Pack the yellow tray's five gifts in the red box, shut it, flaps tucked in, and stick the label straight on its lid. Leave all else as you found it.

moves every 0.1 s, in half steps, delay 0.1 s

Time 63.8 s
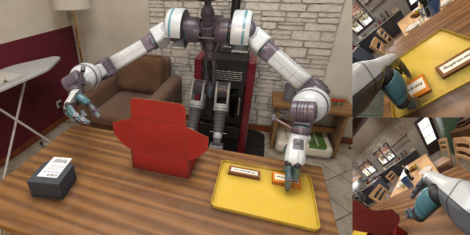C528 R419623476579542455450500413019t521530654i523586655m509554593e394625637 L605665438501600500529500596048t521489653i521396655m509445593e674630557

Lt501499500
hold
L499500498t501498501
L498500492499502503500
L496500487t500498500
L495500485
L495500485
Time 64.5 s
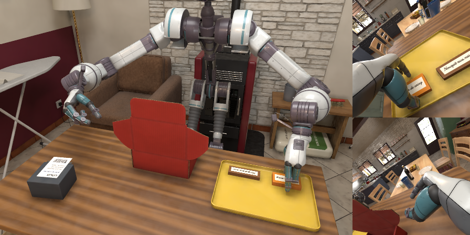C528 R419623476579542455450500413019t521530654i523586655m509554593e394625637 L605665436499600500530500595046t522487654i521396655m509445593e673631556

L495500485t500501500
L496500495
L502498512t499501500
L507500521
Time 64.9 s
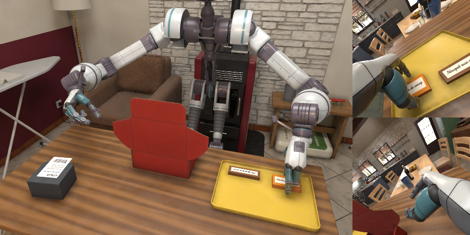C528 R419623476579542455450500413019t521530654i523586655m509554593e394625637 L604665434499600500530500595047t522488653i521396655m509445593e671631555

L508504518
L506508511
L501508504
L500506500
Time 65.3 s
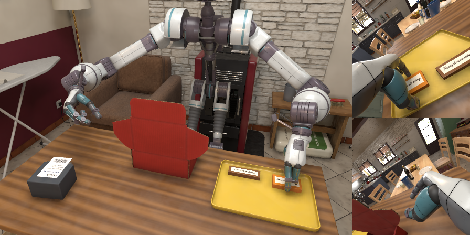C528 R419623476579542455450500413019t521530654i523586655m509554593e394625637 L605665437499600499530501595047t521488653i521396655m509445593e674631557

hold
hold
hold
Lt500497500i500502500
Lt500495500i500504500
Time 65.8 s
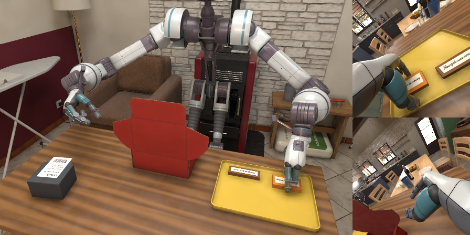C528 R419623476579542455450500413019t521530654i523586655m509554593e394625637 L605666437499600500530501595047t521488653i521396655m509445593e674631557

Li500499500
Lt500496500
Lt500496500
hold
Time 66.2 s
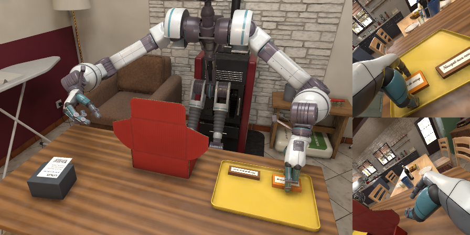C528 R419623476579542455450500413019t521530654i523586655m509554593e394625637 L605666437499600500530501595042t521483653i521396655m509445593e674631557

Lt500496500i500499500
hold
Lt500497500i500499500
Lt500497500i500499500
Lt500497500i500499500
Lt500497500i500499500
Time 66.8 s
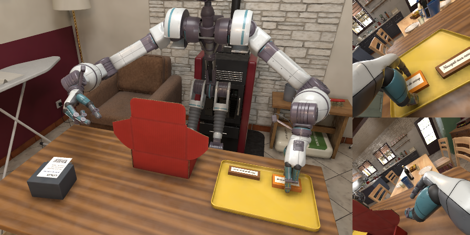C528 R419623476579542455450500413019t521530654i523586655m509554593e394625637 L605666437499600500530501595037t521477653i521394655m509445593e674631557

Lt500497500i500499500
Li500499500
Lt500497500i500498500
Lt500499500i500502500
Lt501495499i501508500m500500497
Lt501490498i501513500m500501496
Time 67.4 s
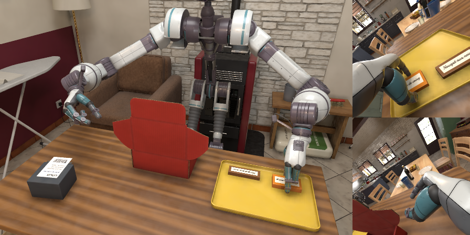C528 R419623476579542455450500413019t521530654i523586655m509554593e394625637 L605666437499600500530501595034t521474654i521393655m509445593e674631558

Lt501489498i501511500m500501496
Lt501487497i501513499m500500496
L500490500m500500496
L500472500m500500496
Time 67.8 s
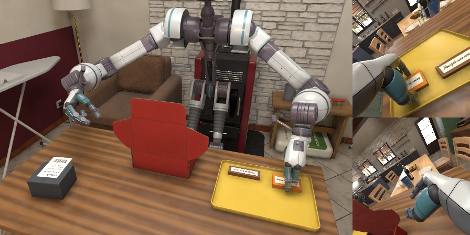C528 R419623476579542455450500413019t521530654i523586655m509554593e394625637 L605666437499600500530501595029t522471653i522398655m509446588e674631558

L494448502m500500496
L485428505m500500496
L460428513
L428444523m500499497
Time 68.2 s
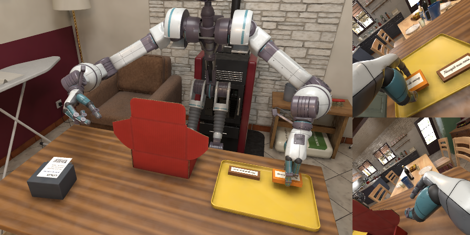C528 R419623476579542455450500413019t521530654i523586655m509554593e394625637 L604658438499600499530501595029t522471653i522398655m509446583e675628556

L398466530
L387476534e451512465
L385476535m500499498
L388476536
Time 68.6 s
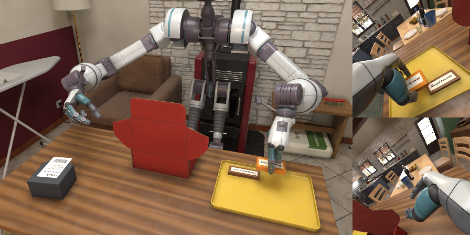C528 R419624476579542455450500413019t521530654i523586655m509554593e394625637 L584649444500600500530501595029t522471653i522398655m509445580e665630549

L388476536502500499500
L386478537
L385478535
L385480535
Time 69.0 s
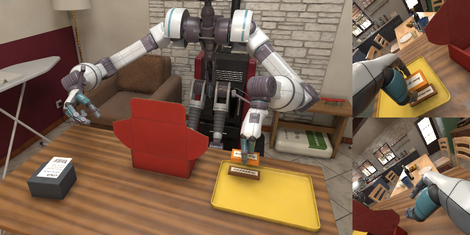C528 R419623476579542455450500413019t521530654i523586655m509554593e394625637 L564645450500600500530500595030t522471653i522398655m509444578e655633543

L388482536499500498500
L388486536e419506469
L386490537e417506470
L386494537e414506475
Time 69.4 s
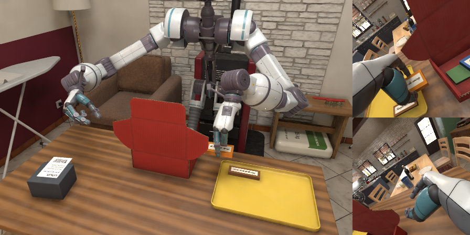C528 R419623476579542455450500413019t521530654i523586655m509554593e394625637 L541641457500600500530500595030t522471653i522398655m509444578e639635536

L384500537e411510478
L386496537e408506481
L386498537e407506484
L386498537e405502486
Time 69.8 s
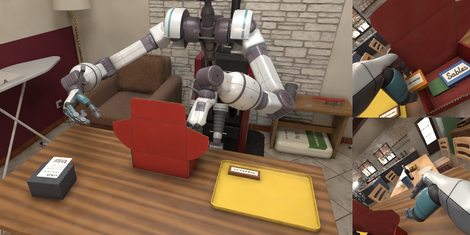C528 R419624476579542455450500413019t521530654i523586655m509554593e394625637 L516641465501600500530500595030t522471653i522398655m509444578e616637531

L386498537e405500491
L386498537e403496493
L395500534e413496496
L414498527e428496498
